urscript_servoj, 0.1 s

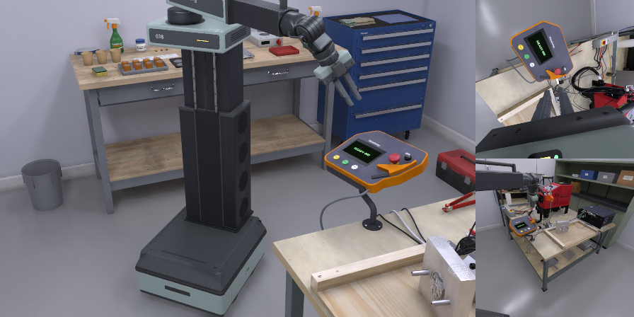R joints -58 253 28 -71 14, 406 786 477, -20 51 -84, -58 63 52, 19. Torso joints 971. Camera 1938 1099 1054, -81 -37 -45, -41 91 -2
servoj([-1.0141, 0.253, 0.4849, -1.2428, 0.2402])
rq_move(211)
set_torso([0.971])

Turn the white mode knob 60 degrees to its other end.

servoj([-1.0642, 0.272, 0.5106, -1.1928, 0.2191])
